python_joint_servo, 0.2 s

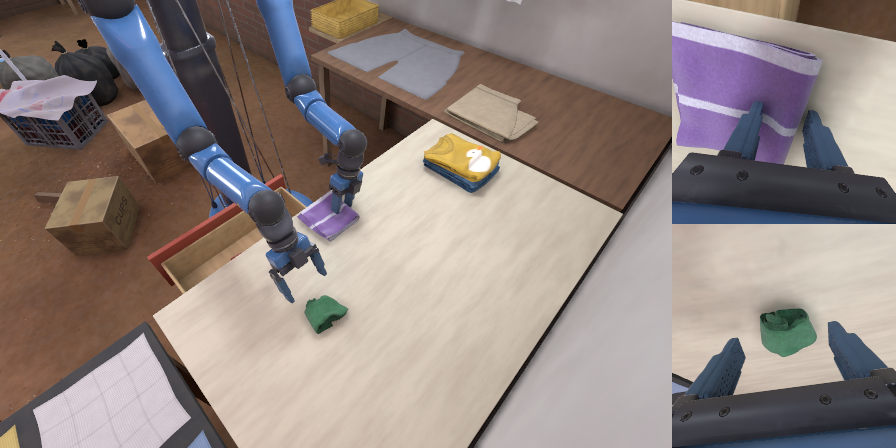R joints 2 30 70 0 -74 -1, 712 -232 836, 44 -1 -90, 1 100 0, 94. L joints -15 22 75 11 -94 15, 555 50 770, 0 -19 -98, 1 98 -19, 46. Torso joints 646. Base. Camera 1057 -445 1566, -46 42 -78, 70 72 -2
right.servo_j([0.029, 0.532, 1.218, 0.008, -1.298, -0.023])
right.gripper.move(0.094)
left.servo_j([-0.254, 0.386, 1.305, 0.187, -1.641, 0.264])
left.gripper.move(0.046)
torso.move(0.646)
base.move(0.000, 0.000, 0.000)

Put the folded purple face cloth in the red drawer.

right.servo_j([0.030, 0.532, 1.217, 0.008, -1.298, -0.024])
left.servo_j([-0.262, 0.388, 1.300, 0.186, -1.638, 0.272])
left.gripper.move(0.031)
